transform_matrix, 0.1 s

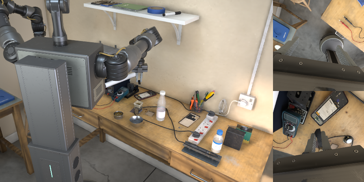R 632 -235 159, 0 0 -100, 32 -95 0, 17. L 478 414 320, 0 0 -100, 0 -100 0, 110. Base. Camera -930 -604 950, 85 21 -48, 25 -97 3
right matrix: 0.947 0.322 -0.001 0.632 0.322 -0.947 0.002 -0.235 -0.001 -0.002 -1.000 0.159; gripper: 0.017
left matrix: 1.000 0.000 0.001 0.478 0.000 -1.000 0.000 0.414 0.001 0.000 -1.000 0.320; gripper: 0.110
base: 0.000 0.000 0.000

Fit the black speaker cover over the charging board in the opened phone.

right matrix: 0.877 0.480 -0.001 0.647 0.480 -0.877 0.002 -0.236 0.000 -0.002 -1.000 0.128; gripper: 0.015
left matrix: 1.000 0.000 0.000 0.479 0.000 -1.000 0.000 0.414 0.000 0.000 -1.000 0.320
